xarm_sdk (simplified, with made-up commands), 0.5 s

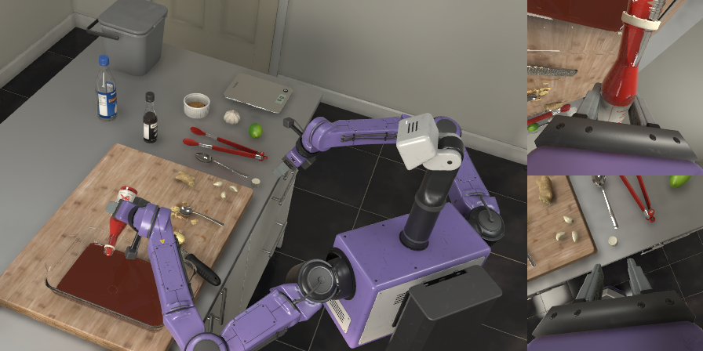R 551 66 118, 39 25 -88, 54 -84 0, 44. L 495 569 156, 80 19 -57, 25 76 60, 48. Camera -652 851 1403, 63 -38 -68, -42 -90 11
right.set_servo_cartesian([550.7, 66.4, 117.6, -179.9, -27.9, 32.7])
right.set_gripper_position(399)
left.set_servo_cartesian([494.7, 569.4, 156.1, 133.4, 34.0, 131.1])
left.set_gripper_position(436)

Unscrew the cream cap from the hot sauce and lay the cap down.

right.set_servo_cartesian([550.5, 66.2, 117.8, -180.0, -27.9, 32.6])
left.set_servo_cartesian([488.6, 573.2, 165.7, 130.2, 42.9, 129.1])
left.set_gripper_position(344)
